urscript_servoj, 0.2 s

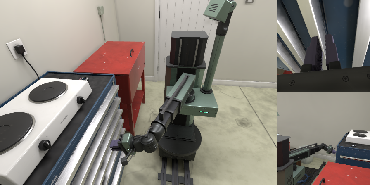R joints 20 76 69 -71 -71 -7, 563 -360 766, 0 -95 -31, 0 -31 95, 10. Torso joints 353. Base. Camera 974 -125 1404, -79 -18 -59, -19 98 -5
servoj([0.3494, 0.076, 0.069, -1.2338, -1.2363, -0.1156])
rq_move(227)
set_torso([0.353])
set_base([0.000, 0.000, 0.0000])

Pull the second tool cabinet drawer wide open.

servoj([0.3399, 0.075, 0.068, -1.3951, -1.2315, -0.0578])
rq_move(137)
